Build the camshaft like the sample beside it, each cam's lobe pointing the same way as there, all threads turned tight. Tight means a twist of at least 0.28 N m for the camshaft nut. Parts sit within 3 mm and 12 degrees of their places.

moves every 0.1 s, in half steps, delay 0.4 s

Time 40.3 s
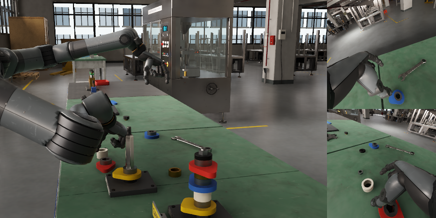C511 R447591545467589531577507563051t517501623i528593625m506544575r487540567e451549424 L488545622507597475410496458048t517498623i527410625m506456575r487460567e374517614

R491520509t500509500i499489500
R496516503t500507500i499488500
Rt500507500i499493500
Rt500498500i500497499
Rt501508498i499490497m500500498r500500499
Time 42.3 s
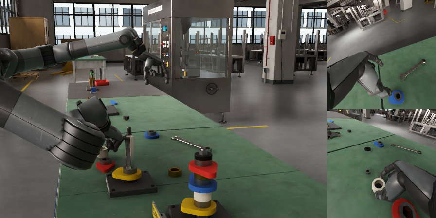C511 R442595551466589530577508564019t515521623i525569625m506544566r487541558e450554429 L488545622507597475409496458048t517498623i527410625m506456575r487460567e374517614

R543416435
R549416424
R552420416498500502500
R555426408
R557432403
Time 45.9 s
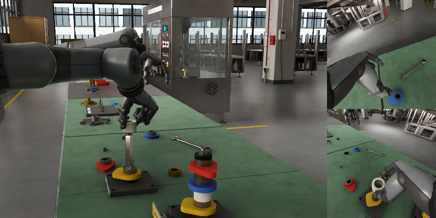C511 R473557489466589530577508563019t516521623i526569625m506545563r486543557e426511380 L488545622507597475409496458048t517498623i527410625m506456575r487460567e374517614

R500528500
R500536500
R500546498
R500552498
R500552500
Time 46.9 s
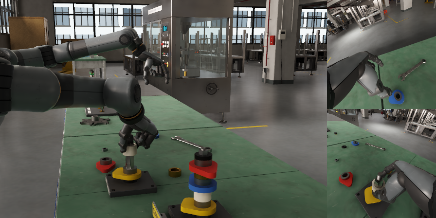C511 R473576489466589530577509563019t517521623i526569625m506545563r486543557e428519380 L488545622507597475409496458048t517498623i527410625m506456575r487460567e374518614

R502512500
hold
R500502498
hold
hold
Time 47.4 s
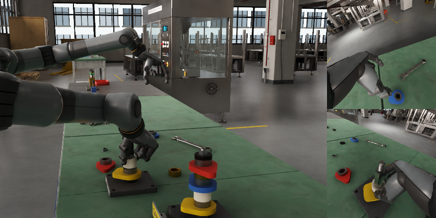C511 R473583490466589530577508563019t517521623i526569625m506545563r486543557e428522380 L488545622507597475409496458048t517498623i527410625m506456575r487460567e374518614

R500500498t502513498i499487497 L494514501496494499500t500503500i501497500
R500498500t500501500i500499500 L487528504494488499500
R500496500t500499500i500501500 L483546506492484497500
R502494498t500499500i500501500 L479558507490482497500
R512486487t500498500i500502500 L475574509490480497500
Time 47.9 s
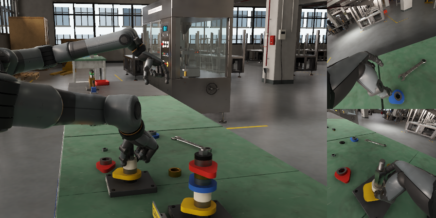C511 R473583489466589530577508563019t517521623i526569625m506545563r486543557e428522380 L488545622508596475410496457048t517498623i527410625m506456575r487460567e374518614

R524478475t500498500i500502500 L473584508491480495500e456510510
R535468462498508498500t500493500i501509500m500499504r500499504 L471594506491480495500
R545460450498518498500t500488500i501513500m500499507r500498506 L471596506489480494500
R551452436496528497500t500486500i502516500m500499509r500497507 L475590505491482495500
R556444427495534495500m500500506r500499506 L479576503493482495500
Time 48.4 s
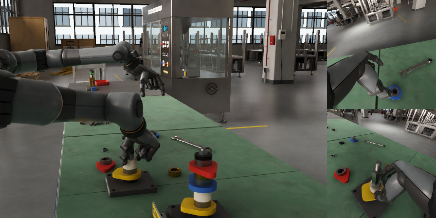C511 R475581487466589530577508563023t517518623i526572625m506545563r486543557e428520380 L482561624515594469418494443052t517500623i528407625m506456575r487460567e365521616

R561440419495536495500m500500505r500500504 L486562498493484495500
R564438414495536495500 L490548497495490495500
R564438412492536497500r500500502 L496528497498494498500
R564440412492536497500r500500501
R567444410492536497500 L500502498500500500500
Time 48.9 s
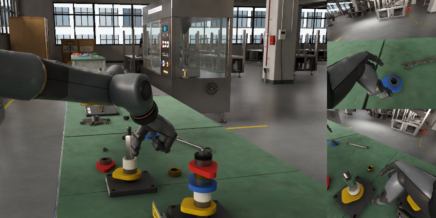C511 R490567469477591534591507541047t517503623i527589625m506543573r487540565e418507376 L476585625526590464430493429052t517500623i528407625m506456575r487460567e356527617

R569446410492538497500
R566450412490540497500 L500498500
R564456414490542499500
R558464425490544499500
R551476438490542499500
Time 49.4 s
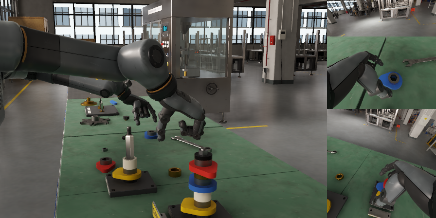C511 R509551445492594534600506507048t517502623i527590625m506543575r487540567e412500375 L475589624528589464431493428052t517500623i528407625m506456575r487460567e355529617

R538488457492534499500
R526498473494524501500e521512507
R514502488496514499500
hold
hold
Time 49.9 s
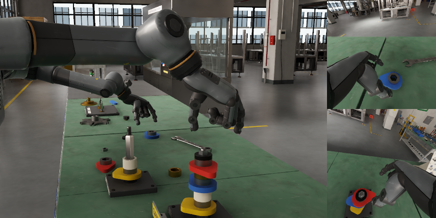C511 R523543427503596528596505472047t517502623i527590625m506543575r487540567e416503376 L475589624528589464431493428052t517500623i528407625m506456575r487460567e355529617

hold
L507508493t500497500i500502500
L514518484t500491500i499508500
L519524478t500487500i499511500
L519526480i499511500
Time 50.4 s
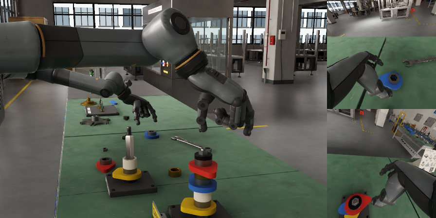C511 R526543424506597526593504463047t517502623i527590625m506543575r487540567e419504377 L475589624528589464431493428052t517500623i528407625m506456575r487460567e355529617

L516528484i500505500m500500499r500500499
L512526487t499500500i500501500m500500501r500500501
L507522493t500499500i500503500m500499500r500501500
L503516496t500490499i499512498m500500498r500500498
L500508498t500501500i500501500m500500499r500500499
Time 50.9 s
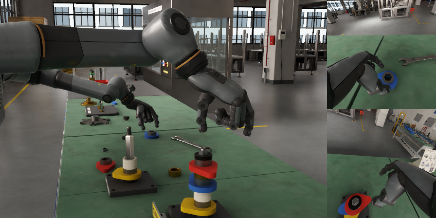C511 R526543424506597525593504463047t517502623i527590625m506543575r487540567e419504377 L479594620528589464431493428035t517488623i527419625m506456575r487460567e358534616

Lt500501500i500498500m500501500r500499500
hold
Lt500501500m500500501r500500501
Lt500497500i500503500
Lt500491500i499509500
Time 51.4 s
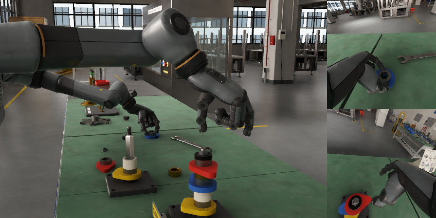C511 R526543424506597525593504463047t517502623i527590625m506543575r487540567e419504377 L481599618528589464431493428030t517486623i526423625m506456574r487460566e360537615

Lt500488500i499512500
Lt500489500i499512500
Lt500501500i500501500
Lt501493498i499509497m500500499r500500499
Lt502484496i499517494m500500497r500500497
Lt502477494i498523492
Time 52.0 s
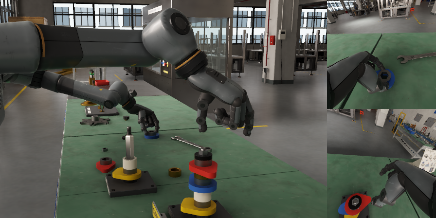C511 R526543424506597525593504463047t517502623i527590625m506543575r487540567e419504377 L481599618528589464431493428022t517480624i526428625m506456575r487460567e360537615

Li498521493m500500497r500500497
Lt502476494i498523493m500500497r500500497
L500500500500500500500m500500497r500500497
Lm500500497r500500497
hold
Lt504477494m500500497r500500497
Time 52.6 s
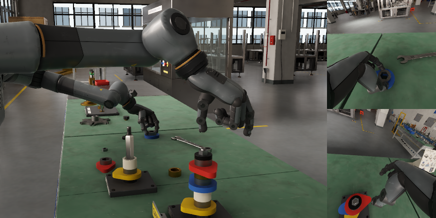C511 R526543424506597525593504463047t517502623i527590625m506543575r487540567e419504377 L481599618528589464431493428020t516479623i526430625m506456571r487460563e361537615

hold
L498500502
Lm500500497r500499498
hold
hold
L500492500m500499499r500498499
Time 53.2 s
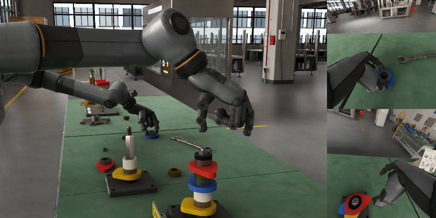C511 R526543424506597525593504463047t517502623i527590625m506543575r487540567e419504377 L481599618528589464431492428020t516479623i526430625m506456567r487460559e361537615

L498484498
L500470488
L499458476
L496446457500502500500e493474505
L492444436e493472505
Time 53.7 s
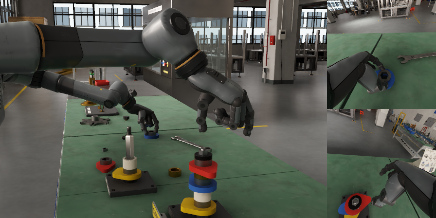C511 R526543424506597525593504463047t517502623i527590625m506543575r487540567e419504377 L481598619528589464431492428020t515479623i526430625m506456564r487458557e360537615

L489446414500504500500e496480503
L487446399500506500500e498488502
L487446389500506500500t506477495i498523492e506488501
L485448383e512494500
L484452379498504500500e523502497
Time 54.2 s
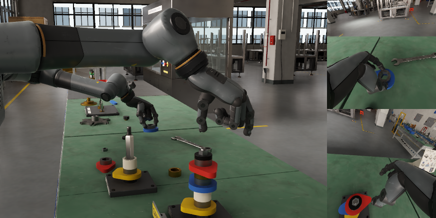C511 R526543424506597525593504463047t517502623i527590625m506543575r487540567e419504377 L480588610527589464431492428020t514479623i526430625m506455563r486457556e359532616

L484454379498506500500e533504494
L484456379500506500500
L484456379500506500500
L482460379
L482458379500504500500t507477494
